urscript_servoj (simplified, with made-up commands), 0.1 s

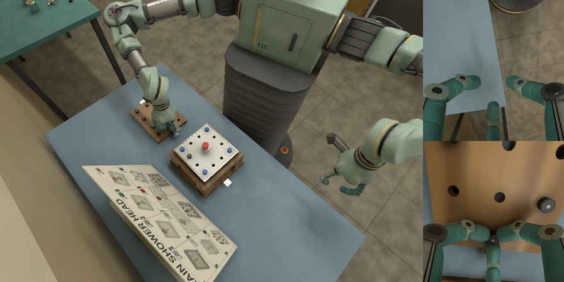R joints 78 54 -98 118 -132 93 76, 411 -257 13, 0 0 -100, -80 60 0, 11, tips 0 -14 131, 11 7 131, -11 6 131. L joints 124 69 -124 127 -112 98 -152, 370 344 169, 0 0 -100, -100 -7 0, 39, tips 0 27 146, 24 -14 147, -24 -14 147. Torso joints 366. Base. Camera 744 160 818, -40 -26 -88, -52 85 -1
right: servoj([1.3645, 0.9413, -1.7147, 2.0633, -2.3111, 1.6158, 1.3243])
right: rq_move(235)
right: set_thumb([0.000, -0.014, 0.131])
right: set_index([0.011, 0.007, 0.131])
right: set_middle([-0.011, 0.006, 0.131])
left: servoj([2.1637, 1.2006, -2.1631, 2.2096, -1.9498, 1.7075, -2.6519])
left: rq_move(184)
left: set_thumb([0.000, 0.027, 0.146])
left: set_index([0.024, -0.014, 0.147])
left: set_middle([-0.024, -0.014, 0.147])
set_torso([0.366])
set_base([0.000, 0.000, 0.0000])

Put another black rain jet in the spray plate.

right: servoj([1.3929, 0.9482, -1.7070, 2.0798, -2.2947, 1.6425, 1.3159])
right: rq_move(255)
right: set_thumb([0.000, -0.010, 0.129])
right: set_index([0.005, 0.003, 0.127])
right: set_middle([-0.005, 0.003, 0.127])
left: rq_move(183)
left: set_middle([-0.024, -0.015, 0.147])
set_base([0.000, 0.000, -0.0003])
